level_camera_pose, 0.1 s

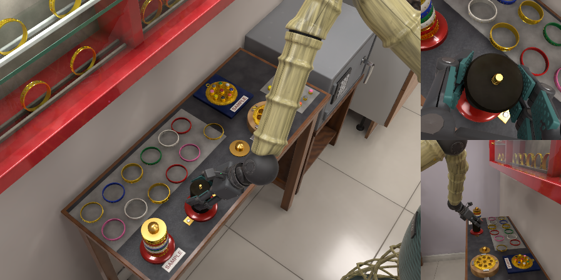R -29 1114 647, -66 74 12, 18 -1 98, 56. Base. Camera 1193, 0 80 60, 100 0 0
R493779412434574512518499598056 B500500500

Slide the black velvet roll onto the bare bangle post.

R493779412434574512518499598080
